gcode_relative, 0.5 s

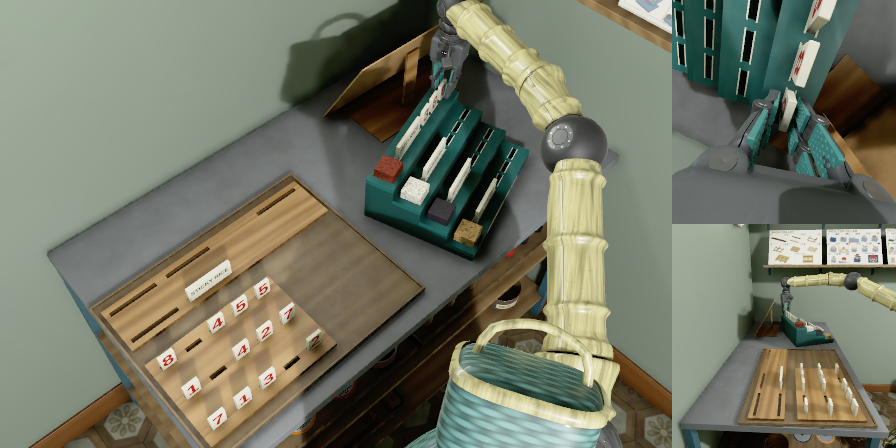R 946 -621 161, 0 1 -100, 87 50 0, 22. Base. Camera -47 294 1337, 52 -31 -80, -52 -85 0

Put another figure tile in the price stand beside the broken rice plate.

G91 G1 X-3.5 Y6.0 Z35.5
